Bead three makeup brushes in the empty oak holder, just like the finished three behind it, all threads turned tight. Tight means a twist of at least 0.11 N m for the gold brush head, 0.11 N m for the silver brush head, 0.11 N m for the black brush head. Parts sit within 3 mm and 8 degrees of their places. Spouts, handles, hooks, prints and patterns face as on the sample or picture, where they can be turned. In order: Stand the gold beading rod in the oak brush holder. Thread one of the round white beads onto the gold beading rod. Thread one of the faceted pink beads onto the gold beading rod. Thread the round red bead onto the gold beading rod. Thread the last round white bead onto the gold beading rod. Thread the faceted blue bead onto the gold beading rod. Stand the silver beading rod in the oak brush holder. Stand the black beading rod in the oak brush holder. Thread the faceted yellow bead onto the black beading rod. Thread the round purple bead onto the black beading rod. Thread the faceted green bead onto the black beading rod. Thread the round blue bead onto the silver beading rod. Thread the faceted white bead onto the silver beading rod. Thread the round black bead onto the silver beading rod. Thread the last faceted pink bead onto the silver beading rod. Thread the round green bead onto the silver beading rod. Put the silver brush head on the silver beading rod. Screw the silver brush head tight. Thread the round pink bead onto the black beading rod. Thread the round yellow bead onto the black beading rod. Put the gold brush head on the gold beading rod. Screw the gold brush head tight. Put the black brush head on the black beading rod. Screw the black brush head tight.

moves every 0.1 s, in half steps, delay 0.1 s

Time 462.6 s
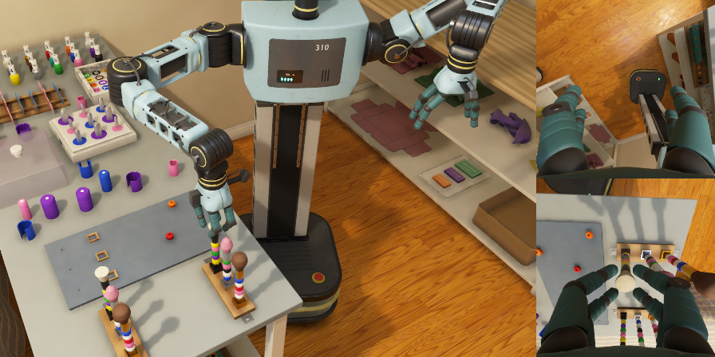C543 R475727455500600500563500422017t519483631i519516630m481518630r481482630e425670513 L604680498500600501400500490112t519566631i519434631m481434631r481566631e638630567

R500500504500376500500
R500500502500376500500t500499500r500499500e502496498
R498500502500376500500
R498498502500376500500
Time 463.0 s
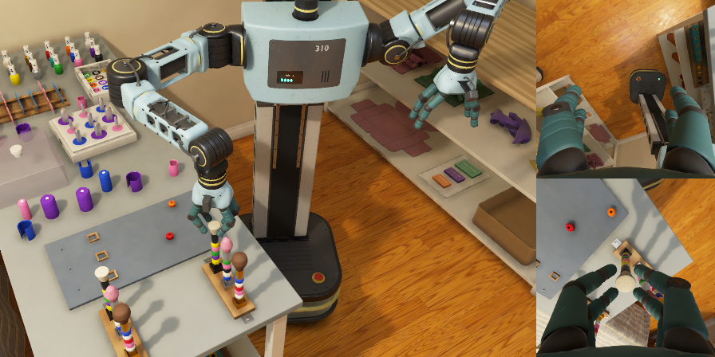C543 R475726455500600500599500488022t519481632i519519631m481519631r481481631e424671513 L604680498500600501400500490112t519566631i519434631m481434631r481566631e638629567

R500500502500376500500
R500498502500376500500
R500498502498376500500e502500498
R500498502498376500500
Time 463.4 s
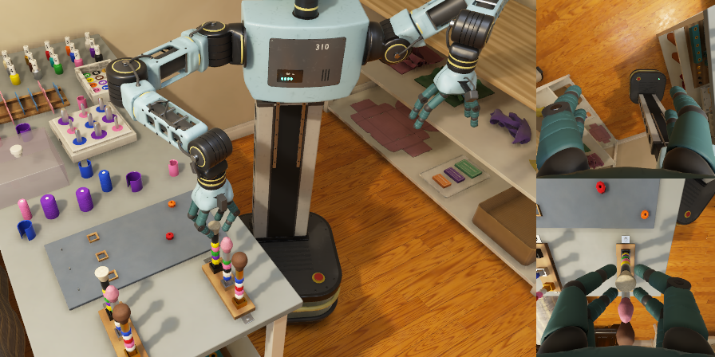C543 R475726455500600500579500561022t519481631i519519631m481519631r481481631e424671513 L604680498500600501401500490112t519566631i519434631m481434631r481566631e638629567

R500498502498376500500
R500500502500376500500
R500500502500376500500t500506500i500495500m500495500r500505500e502500498
R500500502500376500500
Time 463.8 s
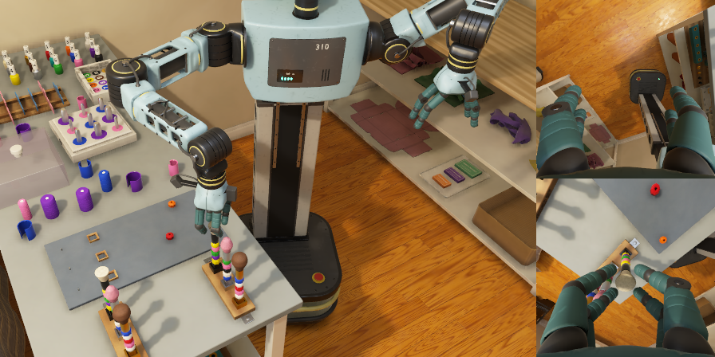C543 R475726455501600500515500599022t519481631i519519631m481519631r481481631e424672513 L604680498500600501401500490112t519566631i519434631m481434631r481566631e638629567

R500498502498384500500t500506500i500495500m500495500r500505500
R500500502498420500500t500506500i500495500m500495500r500505500
R500500502500460500500t500506500i500495500m500495500r500505500
Rt500506500i500495500m500495500r500505500
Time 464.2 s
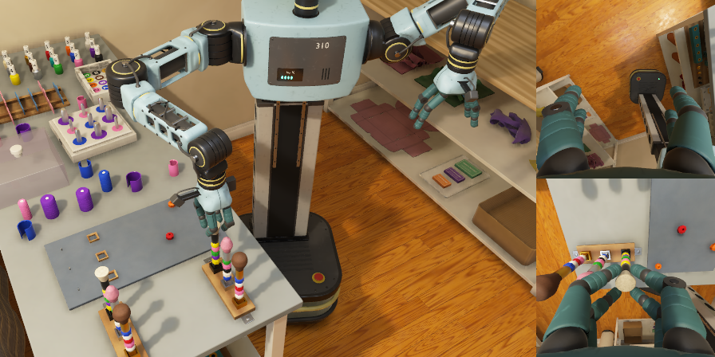C543 R475726455501600500448500585009t519488631i519513631m481513631r481487631e424672513 L604680498500600501401500490112t519566631i519434631m481434631r481566631e638628567

R500502502500506500500t500506500i500495500m500495500r500505500
R500500502500544500500i500495500m500494500r500505500
R500500504500584500500i500495500r500505500e502494500
R500500502500614500500t500505498i500494498m500494498r500505498
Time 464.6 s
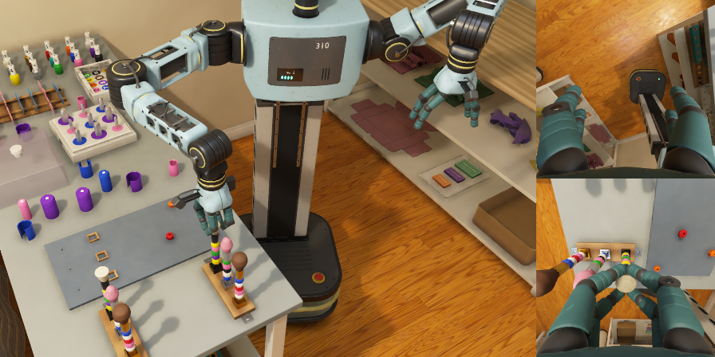C543 R475727455501600500450500587000t519494632i519509632m481509632r481492631e425672513 L604680498500600501401500490112t519566631i519434631m481434631r481566631e638628567

R500498502500624500500t500507497i500491496m500491496r500508497
R500498502500626500500t500508496i500489495m500489495r500509496
R500498502500626500500m500488494r500510495e504496496
R500498504500626500500i500488494r500510495
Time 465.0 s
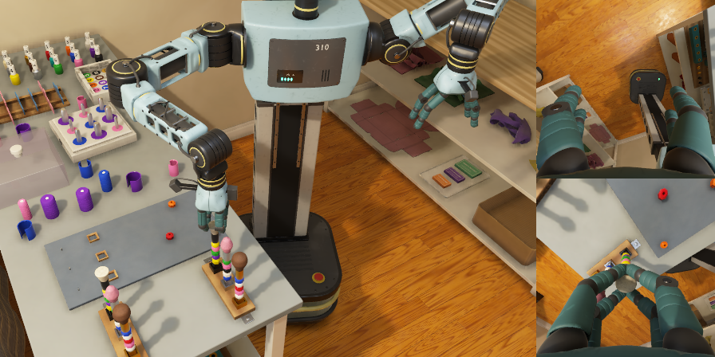C543 R475727455501600500521500598000t519495632i519507632m481507632r481494631e424672513 L604680498500600501400500490112t519566631i519434631m481434631r481566631e638629567

R500498504500626500500t499508496m500488494r500511495
R500498502500626500500i500487494m500487494
R500498502500626500500t500509495r500512494e504498496
R500498502500626500500i500486493m500487493
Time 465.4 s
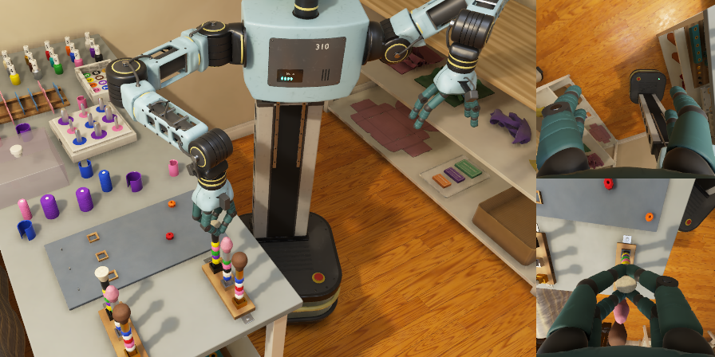C543 R475727455500600499584500555000t519495631i519507631m481506631r481494631e424672513 L604680498500600501401500490112t519566631i519434631m481434631r481566631e638629567

R500498502500626500500m500486493
R500498502500626500500e502496500
R500498502500626500500
R500498502500626500500
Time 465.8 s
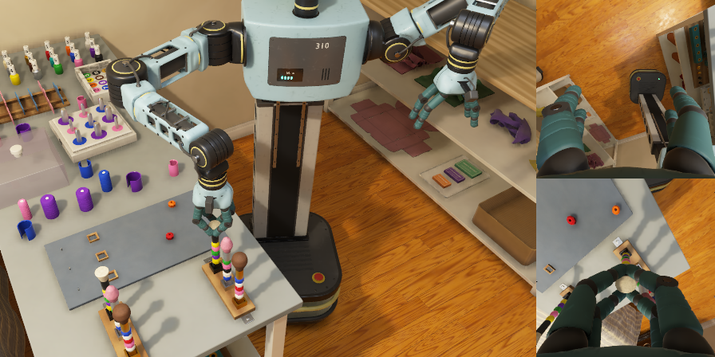C543 R475727455500600500598500479000t519495631i519506631m481506631r481495631e425671513 L604680498500600501401500490112t519566631i519434631m481434631r481566631e638629567

R500498502500626500500
R498498502500626500500e502498498
R498498502500626500500
R500498502500624500500
